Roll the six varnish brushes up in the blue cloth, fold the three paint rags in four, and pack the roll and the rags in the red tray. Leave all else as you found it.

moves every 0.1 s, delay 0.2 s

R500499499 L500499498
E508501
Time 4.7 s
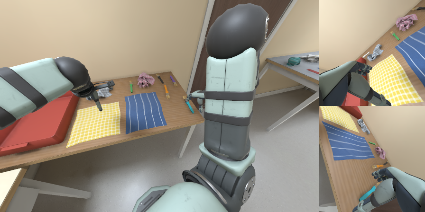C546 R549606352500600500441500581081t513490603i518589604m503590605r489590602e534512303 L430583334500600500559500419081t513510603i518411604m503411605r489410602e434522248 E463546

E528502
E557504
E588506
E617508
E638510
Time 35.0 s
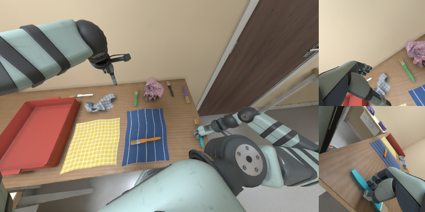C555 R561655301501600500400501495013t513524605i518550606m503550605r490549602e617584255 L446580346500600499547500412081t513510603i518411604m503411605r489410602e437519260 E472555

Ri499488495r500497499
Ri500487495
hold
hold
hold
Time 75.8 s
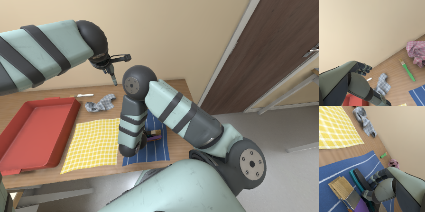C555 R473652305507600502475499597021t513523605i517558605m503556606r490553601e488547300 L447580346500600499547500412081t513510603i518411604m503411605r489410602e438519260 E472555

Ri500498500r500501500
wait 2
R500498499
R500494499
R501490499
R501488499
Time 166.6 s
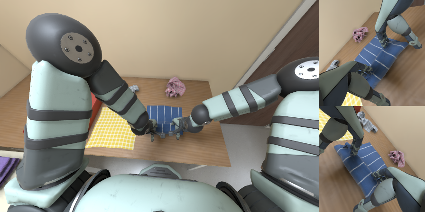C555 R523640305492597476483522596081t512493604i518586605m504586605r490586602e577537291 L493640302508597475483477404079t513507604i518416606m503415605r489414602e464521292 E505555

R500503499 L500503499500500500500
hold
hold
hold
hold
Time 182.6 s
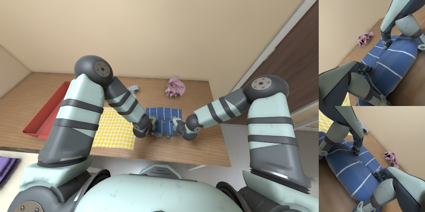C555 R522654316487599501491498600081t513489603i518589604m504590605r489590602e574554299 L493655317512599499480502402081t513511603i518411604m504410605r489410602e456546308 E505555

hold
hold
R500500499t500508501i500497501m500496500r500497500 Lt500497501i500503501m500504500r500504500
Rt500512501i500493501m500493500r500494500 Lt500493501i500507501m500507500r500508500
Rt500514501i500490501m500490500r500491500 Lt500490501i500510501m500510500r500510500
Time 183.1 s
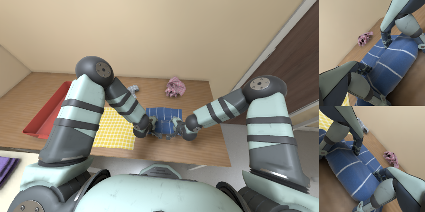C555 R522655316488599501491498600081t513489603i518589604m504590605r489590602e573555299 L493655317512599499480502402081t513511603i518411604m504410605r489410602e456546309 E505555

Rt500512500i500490500m500489500r500490500 Lt500489501i500509500m500510500r500511500
Rt500511500i500490500m500489500r500489500 Lt500489500m500511500r500511500
Rt500511500i500490500m500489500r500489500 Lt500489500i500506499m500511500r500511500
Rt500512500i500489500m500489500r500489500 Lt500489500i500508500m500511500r500511500
Rt500512500i500488500m500489500r500489500 Lt500489500i500510500m500512500r500511500
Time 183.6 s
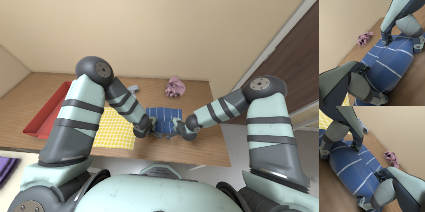C555 R522655316488599501491498600057t513507604i518576605m504576605r490577602e574555299 L493655317512599499480502402062t513498605i517424606m504424605r489424602e456546309 E505555

Rt500499500i500501500m500488500r500489500 Lt499500500i500511500m500512500r500512500
Ri500502500m500488500 Lm500499499r500512500
Rt500506499i500498500m500499499r500501500 Lt500493500i500500499m500501498r500501500
Rt500516499i500493500m500499498 L500500499501500500500t500483500i500502499m500502498r500499499
Rt500522497i499489499m500497497r500503499 Lt501476499i500506499m500506499
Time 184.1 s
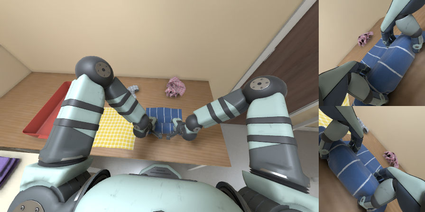C555 R522655316488599501491498600049t514506605i518572606m503565607r489561603e574555299 L493655317512599499480502402055t513501604i517433606m504434606r489437603e456546309 E505555

Rt501520497m500494498r500499499 Lt501477499i500509500r501503499
Lr501503500
Rr500498500 Li500509499m500507499
Lr500503500
R499500499 L500500499
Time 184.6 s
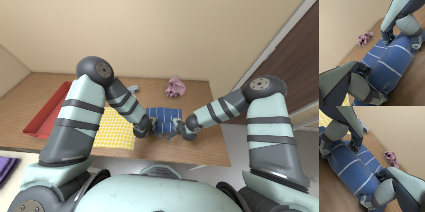C555 R523655316488599501491497600046t513511604i517571605m503568605r489564602e574555299 L493655317512599500480502402054t513497604i517430605m503432605r489434602e456546309 E505555

Rr500498500
hold
Ri500489499r500497500
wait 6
Rt501518497
hold
hold
hold
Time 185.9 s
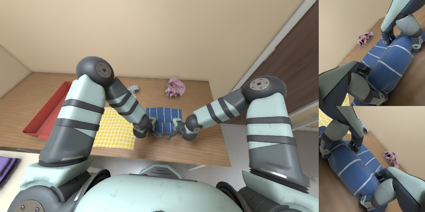C555 R522655316488599501491497600045t513511604i517570605m503567605r489563602e574555299 L493655317512599500480503402054t513497604i517431605m503431605r489434603e456546309 E505555

hold
hold
hold
hold
hold
Rr501497499
hold
hold
Rr500498500
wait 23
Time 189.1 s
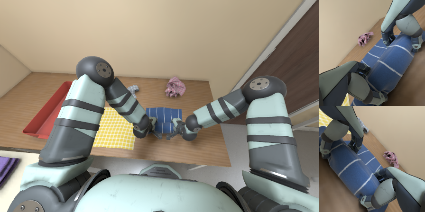C555 R522655316488599501491497600045t513511604i517570605m503567605r489563602e574555299 L493655317512599500480503402054t513497604i517431605m503432605r489434603e456546309 E505555

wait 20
R499498500497500500500 L500499500496500500500
R499497500493500501500 L500498500493500500500
R499496501491500501500 L500496500491500500500
R500496500490500501500 L501495500490500501500
R499496500490500501500 L501495500490500501500
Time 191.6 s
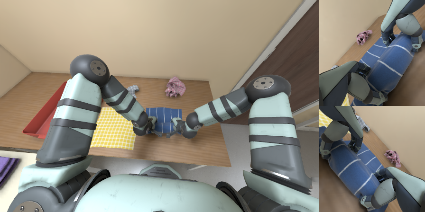C555 R522655316487599495491504599045t513511604i517570605m503567605r489563602e575554298 L493655317512599493480496402054t513497604i517431605m503432605r489434603e453545308 E505555

R499495500489500501500 L501495501490500501500
R499496501489500501500e508498497 L501496501489500501500
R499496501488500501500 L500496501488500501500
R500496501488500501500 L501495501488500500500
R500496501488500501500 L501495501488500500500
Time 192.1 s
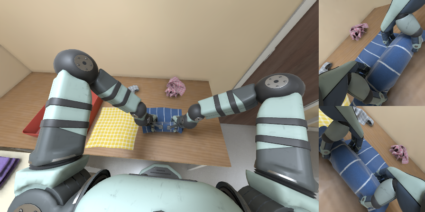C555 R522653316486596475491524597045t512511604i517570605m503567605r489563602e578551297 L493653317510596473480476405054t513497604i517431605m503431605r489434603e447541307 E505555

R499496501487500501500 L501496501487500501500
R499496502487500501500 L501496502487500501500
R500497502487500502500 L501497502487500501500
R500497502487500502500 L500497502487500501500
R499497502487500501500 L500497501487500501500
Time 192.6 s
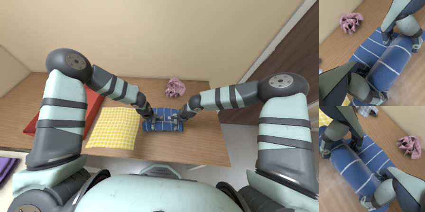C555 R522651316484587453490546588045t512511604i517570605m503567605r489563602e579550296 L493651318509587451481453414054t513497604i517431605m503431605r489434603e443540306 E505555

R499497502487499501500 L500497501487500501500
R499498502487499501500 L500498502487500501500
R500499501488500501500 L501498502487501501500
R500499501488500501500 L501498502488501501500
R500498502488500501500 L501498502489500501500
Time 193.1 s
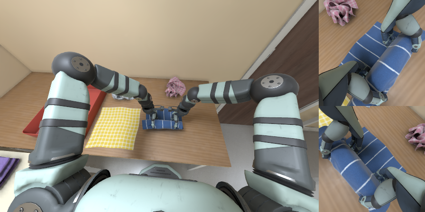C555 R522649317482572433488566574045t512511604i517570605m503567605r489563602e576552297 L493649319507572431482433428054t513497604i517431605m503431605r489434603e444543308 E505555

R499499502488500501500 L500499501489500501500
R499500501489500501500 L500500501489500501500
R500500501490500501500 L501500501489500501500
R500500501490500501500 L501500501490500501500
R500500501491500500500 L500500501491500501500
